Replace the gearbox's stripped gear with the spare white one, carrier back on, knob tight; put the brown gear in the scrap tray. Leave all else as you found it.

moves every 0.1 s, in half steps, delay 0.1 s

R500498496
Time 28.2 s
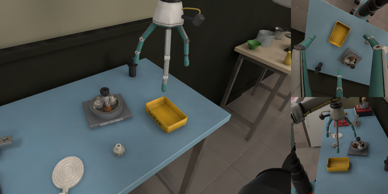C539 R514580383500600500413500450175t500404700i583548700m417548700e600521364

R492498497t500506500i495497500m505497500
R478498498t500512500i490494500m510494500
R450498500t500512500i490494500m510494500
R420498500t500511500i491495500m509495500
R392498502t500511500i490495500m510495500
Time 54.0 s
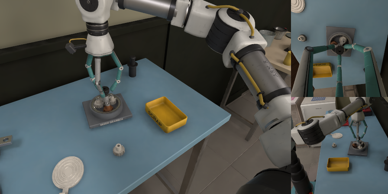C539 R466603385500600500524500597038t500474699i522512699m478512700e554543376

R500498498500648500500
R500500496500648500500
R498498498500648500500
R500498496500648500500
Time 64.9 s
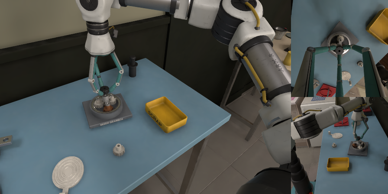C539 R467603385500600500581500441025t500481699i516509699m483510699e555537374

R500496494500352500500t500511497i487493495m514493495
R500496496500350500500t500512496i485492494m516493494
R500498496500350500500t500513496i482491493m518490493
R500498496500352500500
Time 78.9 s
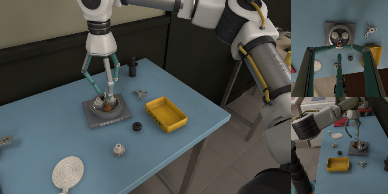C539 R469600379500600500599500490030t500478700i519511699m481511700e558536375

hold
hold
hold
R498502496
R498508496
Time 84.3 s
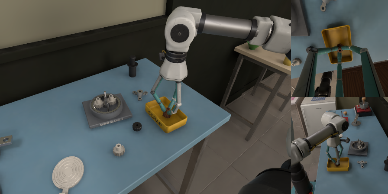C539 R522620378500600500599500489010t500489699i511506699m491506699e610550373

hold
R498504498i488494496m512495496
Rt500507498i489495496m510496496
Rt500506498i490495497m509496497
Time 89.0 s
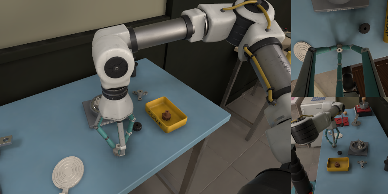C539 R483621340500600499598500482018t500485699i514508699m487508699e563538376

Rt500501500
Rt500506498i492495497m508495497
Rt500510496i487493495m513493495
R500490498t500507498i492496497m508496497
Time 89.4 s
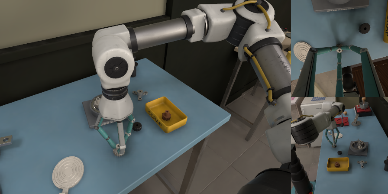C539 R483621340500600499598500482011t500488698i511506698m490506699e563538376

R500478498t500507498i491495497m510494496
R498454498t500508498i489494496m512493495e509476491
R498430498502498500500t500508497i488494496
R494406506m513492494
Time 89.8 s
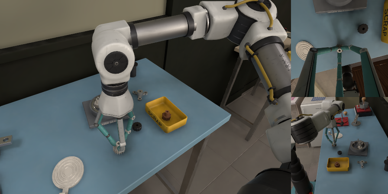C539 R483614341500600500598500482011t500488698i511506699m490506699e564535375

R491390517500496500500t500509497i488494495
R485388539500496500500i487494495m514492494
R476398562500496500500i487493495
R468422585500496500500
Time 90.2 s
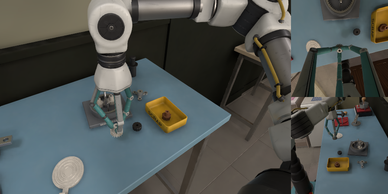C539 R480597348500600500599500484011t500489698i511506698m490506699e565529373

R461448603500496500500t500510497i486493495m515491494e490496497
R458474615500496500500e480508501
R457492621502496500500i485493494
R458512613502496500500m516491493
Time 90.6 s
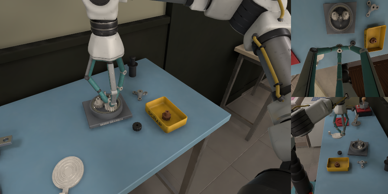C539 R473592367500600499599500487010t500489698i510506698m490506699e562530372

R463530599502496500500t500512496i483492493m518490492
R473546570502496500500
R485552539
R493546515m518489492
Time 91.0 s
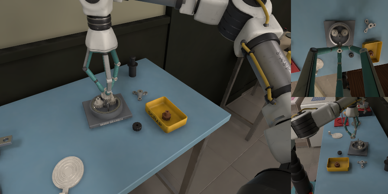C539 R469599378500600499599500489010t500489698i510506698m490506699e558535374

R498530502
R500516498
R500506496
hold
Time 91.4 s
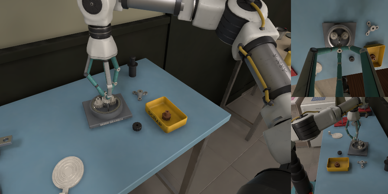C539 R469603379500600500599500489010t500489698i510506698m490506699e558537375

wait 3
R498500496
R498502498
R498506498
R498508498
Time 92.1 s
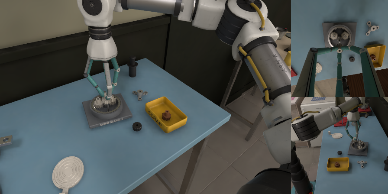C539 R469604379500600500599500489010t500489698i510506698m490506699e558537375

R498510496
R498510496
R500508496
R500506498
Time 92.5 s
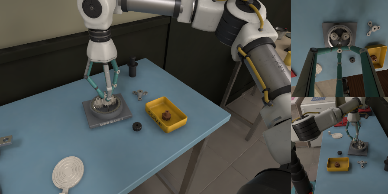C539 R469606379500600500599500489010t500489698i510506698m490506699e558538375

hold
hold
Ri482493493
hold
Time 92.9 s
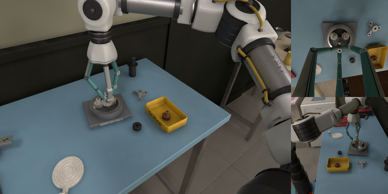C539 R469606379500600500599500489010t500489698i510506698m490506699e558538375

hold
R500504496
R500510496
R500520496
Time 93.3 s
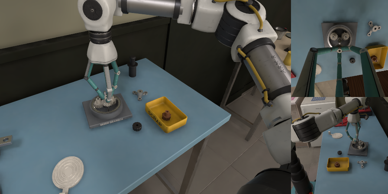C539 R469607379500600500599500489010t500489698i510507698m489506699e558539376

R498528496
R498534496
R498536496
R500530496t500511496i483491493m518491492
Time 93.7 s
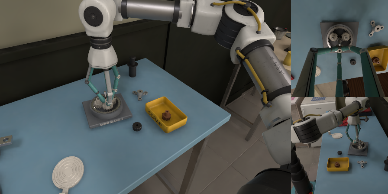C539 R469611379500600500599500489010t500489698i510507698m489506699e558541376

R500524496
hold
Rm519489492
hold
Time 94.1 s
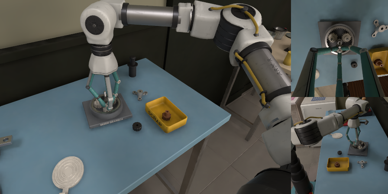C539 R469615379500600500599500489010t500489698i510506698m490506699e558542377

hold
Rt500505499i491496497m509495497
R498496496t500501500i500500501m500500501
Rt500499500i501500500m499500500
R498492498t500501499i499500499m501500499
R500482498t500500499i499500499m500500499
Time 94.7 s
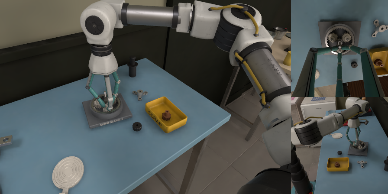C539 R469615379500600500599500489014t500488698i512507699m488507699e558542377

R500464498t500499500i500500499m499500500
R500438496t500492500i506503500m493503500e501470490
R502418498500498500500t500488501i511506501m489506500
R515406513500490500500t500491501i508504501m492505500
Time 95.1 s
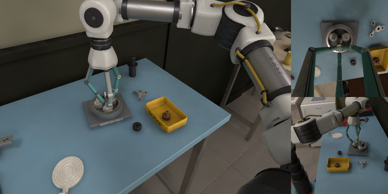C539 R469607379500600500599500489028t500480699i518510699m482510699e558538375

R530410532500480500500t500496501
R555430560500470500500
R572456579500466500500
R585480592500464500500m500499500
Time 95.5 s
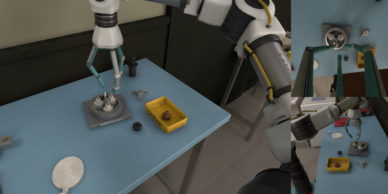C539 R478595389500600500600500505036t500476699i521512699m478513699e564535375

R587498596502462500500
R585520592502462498500
R578540585502462498500e555532512
R563568570500462498500e547540513
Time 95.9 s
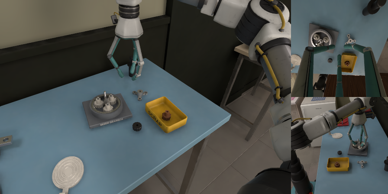C539 R490597403500600500597500524036t500476699i521512699m478512699e574539377

R548584551500462500500
R528584530500464500500
R515570513502468500500
R504544504502478500500
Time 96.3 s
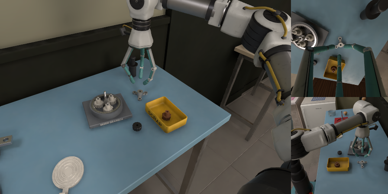C539 R497611410500600499590500543036t500476699i521512699m478512699e580546379

R500524498
hold
hold
hold
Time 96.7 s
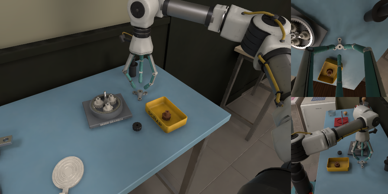C539 R497614410500600500588500547036t500476699i521512699m478512699e580547379

hold
R500498498
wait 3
R500504496500498500500
R500510496
R500522498500496500500
R502530498
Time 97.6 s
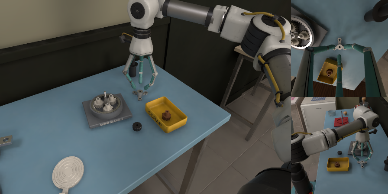C539 R497616410500600500588500548036t500476699i521512699m478512699e580548380

R502536498500496500500
R500536498
R500532496
R498524496t500503500i498499500m502500500
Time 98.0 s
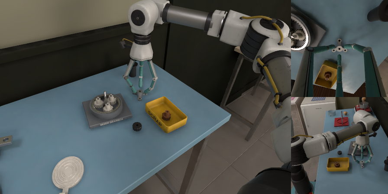C539 R497621410500600500587500550036t500476699i521512699m478512699e581551380

R500514496t500505500i496498500m507497500
Rt500505500m508496500
R500502498t500505500i496498500m503498500
Rt500504500i496498500m502498500
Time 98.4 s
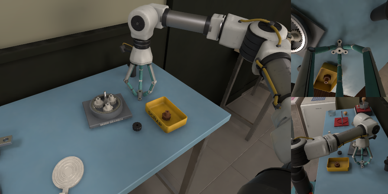C539 R497624410500600500587500550024t500482699i517510699m485509699e581552380

Rt500502500i498499500m502499500
Rt500507498i491495497m510494497
R500498496t500513495i485491494m517490494
Rt500514495i483490493m518489493
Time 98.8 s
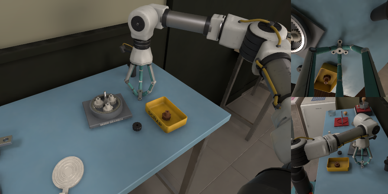C539 R497624410500600500587500550018t500485699i514508699m487508699e581552380

R500490496t500512496i485491494m516490494
R500474496t500512496i484491494m517489493
R498452496500498500500m517488493
R498426496500494500500
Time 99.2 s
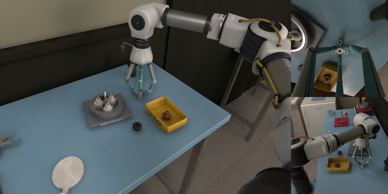C539 R497621410500600500587500550018t500485699i514508699m487508699e581551380

R491402491502488500500e487458491
R483380483502484500500e479448487
R465376466500480500500e465442485
R442386448500478500500
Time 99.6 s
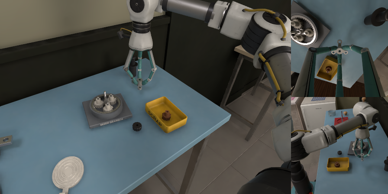C539 R494602407500600500582500558018t500485699i513508699m487508699e578543378

R421414432500478500500
R402444417500478498500
R395474409500478498500
R393496408500478500500
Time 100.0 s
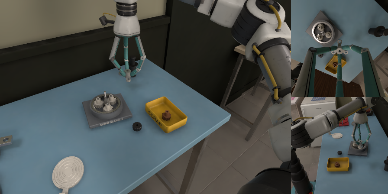C539 R481593397500600500575500567018t500485699i513508699m487508699e565537376

R406514421500478500500
R429526439500478502500
R455528459500478502500
R478524478500478502500
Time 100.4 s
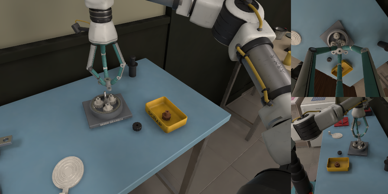C539 R468597386500600500566500575018t500485699i513508699m487508699e555538375

R491512489500480502500
hold
R500500496500494500500
hold
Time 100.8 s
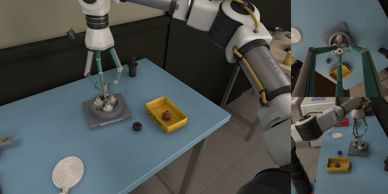C539 R467599385500600500559500581018t500485699i513508699m487508699e555539375

Ri485491494m517487492
hold
hold
R498498496
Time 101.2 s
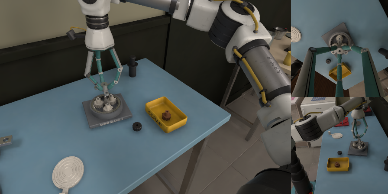C539 R467599385500600500559500581018t500485699i513508699m487508699e554539375

R496502494
R496504494
R498508496
R500510496500498500500
R500512498
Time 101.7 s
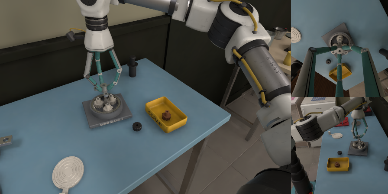C539 R466600385500600500559500581018t500485699i513508699m487508699e554540375

R500510496
hold
R500502496
hold
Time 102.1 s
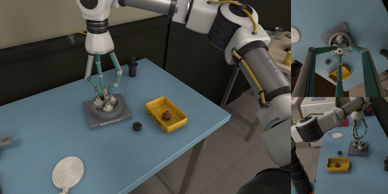C539 R466602385500600500558500581018t500485699i513508698m487508699e554541376

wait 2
R498502496
R498508496
R498518496
R498526496
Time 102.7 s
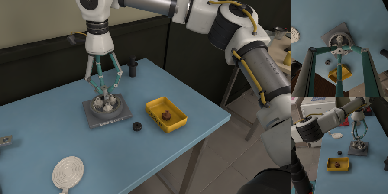C539 R466603385500600500558500581018t500485699i513508698m487508699e554542376

R498532496i485489494m518487492
R500534496e500510504
R500530496e500510504
R498522496
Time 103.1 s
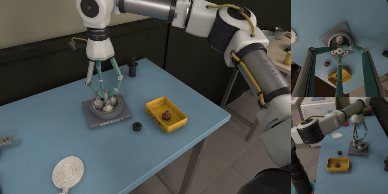C539 R466608385500600500558500581018t500485699i514507698m487508699e555543376

hold
hold
hold
hold
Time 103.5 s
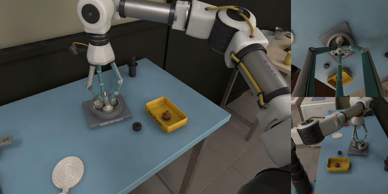C539 R466610385500600500558500581020t500484699i515509699m485509700e555544377

Rt500506498i492495497m509493496
R498496496t500501500i500500501m500500501
Rt500499500i501500500m499500500
R500492496
R500482496t500499500i500500499m500500499
R500464496t500498500i501500500m499500500
R504438494500494500500t500492500i507504500m493503500
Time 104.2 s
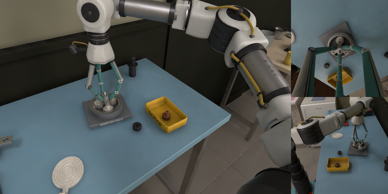C539 R466608385500600500558500581023t500483699i516509699m484510699e555543376

R511422489500486500500t500490500i509505500m491505500
R530424474500474500500t500492500m493504500
R553438458502464500500
R572460445502456500500
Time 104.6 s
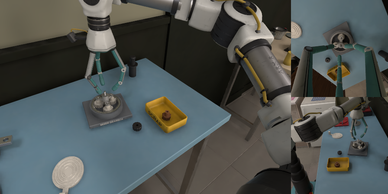C539 R470597382500600500548500588043t500472699i524514699m476514699e558538375

R582476438500454500500
R586494436500452498500
R584506436500452498500e579508506
R578524440500452498500
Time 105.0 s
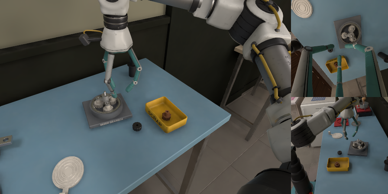C539 R485595371499600501520499598043t500472699i524514699m476514699e571538377

R572542443498452498500
R557564454498452498500
R542580465498452498500
R524580478500454498500
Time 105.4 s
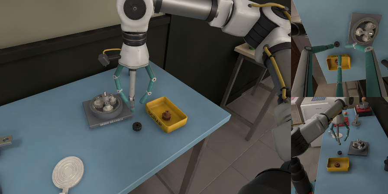C539 R495606364500600500493500600043t500472699i524514699m476514699e581543378

R513570485500458500500
R505548492500472500500
R502530496
R500512496500494500500
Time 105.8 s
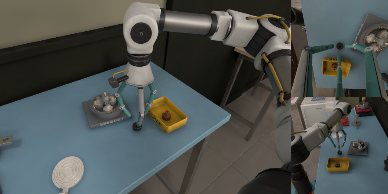C539 R496613363500600500478500598043t500472699i524514699m476514699e582549380

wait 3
R500498498
hold
hold
R498504498500490500500e506500500
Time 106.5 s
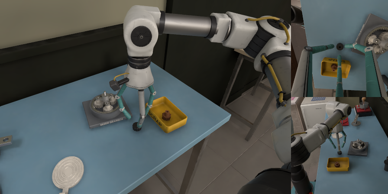C539 R496614363500600500477500597043t500472699i524514699m476514699e583549380

R498510498500482500500
R498522498500474500500
R498530498500470500500
R500536500500470500500
